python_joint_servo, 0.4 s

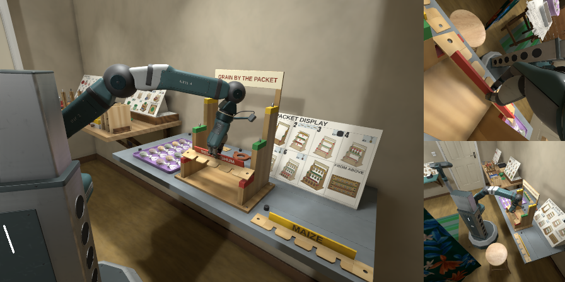R joints 94 42 59 99 134, 37 -562 145, 43 -15 -89, -53 76 -38, 0, tips 16 37 124, 17 53 125, 6 45 62. Torso joints 413. Base. Camera -646 -342 446, 91 -26 -33, -27 -96 4
arm.servo_j([1.637, 0.725, 1.028, 1.732, 2.332])
arm.gripper.move(0.000)
arm.move_thumb(0.016, 0.037, 0.124)
arm.move_index(0.017, 0.053, 0.125)
arm.move_middle(0.006, 0.045, 0.062)
torso.move(0.413)
base.move(0.000, 0.000, 0.000)

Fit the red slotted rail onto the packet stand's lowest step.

arm.servo_j([1.639, 0.721, 1.048, 1.714, 2.330])
arm.move_thumb(0.018, 0.047, 0.121)
arm.move_index(0.019, 0.043, 0.121)
